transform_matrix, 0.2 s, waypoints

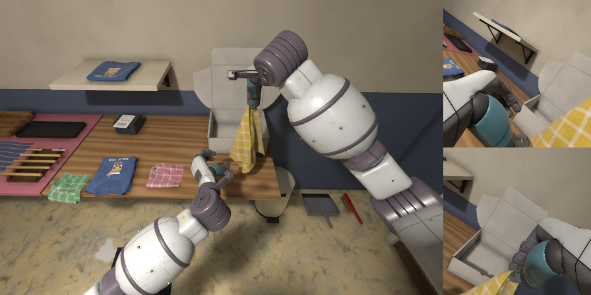R 753 -105 1162, 21 -1 -98, 98 -2 21, 0, tips 20 49 154, 30 63 155, 6 61 155. L 673 10 965, 76 -47 -44, -57 -82 -10, 44, tips 22 -25 153, 30 -90 154, 6 -90 154. Base. Head 0 43. Camera 165 0 1504, 73 0 -68, 0 -100 0
right matrix: 0.022 0.977 0.213 0.753 1.000 -0.020 -0.010 -0.105 -0.005 0.213 -0.977 1.162; gripper: 0.000; thumb: 0.020 0.049 0.154; index: 0.030 0.063 0.155; middle: 0.006 0.061 0.155
left matrix: 0.315 -0.567 0.761 0.673 -0.329 -0.817 -0.473 0.010 0.890 -0.101 -0.444 0.965; gripper: 0.044; thumb: 0.022 -0.025 0.153; index: 0.030 -0.090 0.154; middle: 0.006 -0.090 0.154
base: 0.000 0.000 0.000
head: -0.001 0.752

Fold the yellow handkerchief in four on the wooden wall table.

right matrix: 0.004 0.993 0.119 0.753 1.000 -0.004 0.002 -0.104 0.002 0.119 -0.993 1.162; thumb: 0.023 0.066 0.148; index: 0.029 0.051 0.150; middle: 0.006 0.056 0.152
left matrix: 0.308 -0.573 0.759 0.667 -0.330 -0.813 -0.480 0.012 0.892 -0.103 -0.439 0.966; thumb: 0.021 -0.025 0.153
head: -0.003 0.752
